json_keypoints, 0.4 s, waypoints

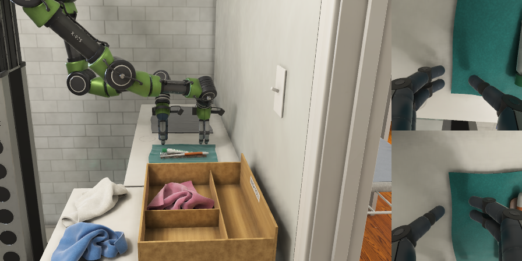R 636 67 37, 0 0 -100, 0 -100 0, 36, tips 0 -27 145, 12 26 146, -12 26 146. L 472 74 34, 0 0 -100, 0 -100 0, 35, tips 0 27 146, 12 -26 147, -12 -25 147. Base. Camera 494 -1484 602, 7 94 -32, 100 -7 1
{"right": {"points": [636.0, 67.4, 156.5, 635.8, 95.0, 36.4, 636.0, 38.8, 36.6], "thumb": [0.0, -26.9, 145.3], "index": [11.5, 26.3, 146.2], "middle": [-11.5, 26.4, 146.1]}, "left": {"points": [471.6, 74.3, 153.9, 471.8, 46.5, 34.0, 471.7, 101.8, 33.9], "thumb": [0.0, 26.6, 145.5], "index": [11.5, -26.2, 146.7], "middle": [-11.5, -25.4, 146.8]}, "base": [0.0, 0.0, 0.000]}

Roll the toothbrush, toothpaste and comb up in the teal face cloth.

{"right": {"points": [636.6, 68.6, 150.4, 636.5, 96.4, 30.4, 636.6, 40.2, 30.5], "thumb": [0.0, -26.8, 145.9], "index": [11.5, 26.4, 146.1], "middle": [-11.5, 26.5, 146.1]}, "left": {"points": [471.7, 74.0, 150.2, 471.9, 46.4, 30.2, 471.8, 101.5, 30.2], "thumb": [0.0, 26.7, 145.5], "index": [11.5, -26.4, 146.7], "middle": [-11.5, -25.5, 146.8]}}
